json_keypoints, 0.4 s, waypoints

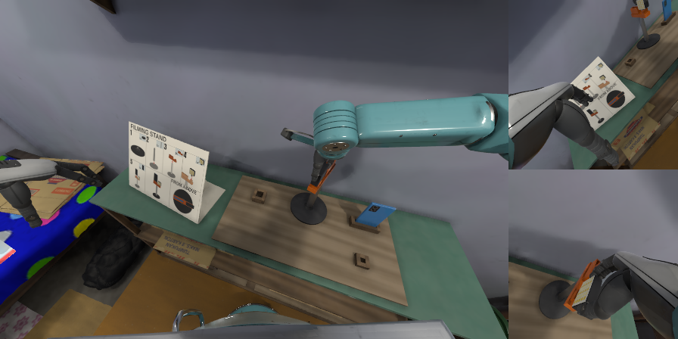R 452 -203 285, 0 2 -100, 73 -69 -1, 54, tips 13 13 124, 21 80 125, 5 82 126. L 347 403 322, 0 -1 -100, -87 49 -1, 96, tips 15 12 123, 21 -106 124, 4 -106 125. Base. Camera 124 -3 641, 69 -2 -73, -3 -100 0
{"right": {"points": [452.3, -205.4, 405.2, 425.6, -178.1, 285.7, 479.0, -228.6, 284.8], "thumb": [12.5, 12.6, 124.2], "index": [21.3, 80.4, 125.0], "middle": [4.8, 81.9, 125.6]}, "left": {"points": [346.7, 403.6, 442.1, 296.6, 431.5, 321.8, 397.4, 374.2, 322.4], "thumb": [15.2, 12.0, 123.1], "index": [21.2, -105.7, 124.2], "middle": [4.1, -106.2, 125.3]}, "base": [0.0, 0.0, 0.000]}

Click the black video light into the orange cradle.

{"right": {"points": [451.5, -206.1, 391.4, 429.7, -184.1, 271.8, 472.4, -224.5, 271.1], "thumb": [18.3, 53.5, 112.2], "index": [20.3, 52.9, 118.2], "middle": [5.0, 67.4, 122.9]}, "left": {"points": [346.9, 403.5, 442.3, 296.8, 431.4, 322.1, 397.6, 374.1, 322.6]}}
